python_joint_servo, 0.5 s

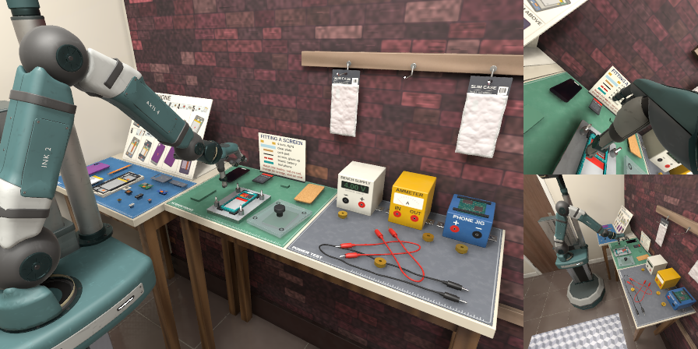R joints -91 19 119 -19 0, 34 595 96, -1 39 -92, -1 92 39, 69, tips 16 -10 124, 15 104 124, 6 44 74. Torso joints 475. Base. Camera 685 -136 533, -54 73 -42, 81 58 -4
arm.servo_j([-1.589, 0.339, 2.084, -0.330, 0.008])
arm.gripper.move(0.069)
arm.move_thumb(0.016, -0.010, 0.124)
arm.move_index(0.015, 0.104, 0.124)
arm.move_middle(0.006, 0.044, 0.074)
torso.move(0.475)
base.move(0.000, 0.000, 0.000)

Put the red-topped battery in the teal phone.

arm.servo_j([-1.589, 0.413, 1.921, -0.174, 0.006])
arm.gripper.move(0.057)
arm.move_thumb(0.016, -0.002, 0.124)
arm.move_index(0.015, 0.095, 0.125)
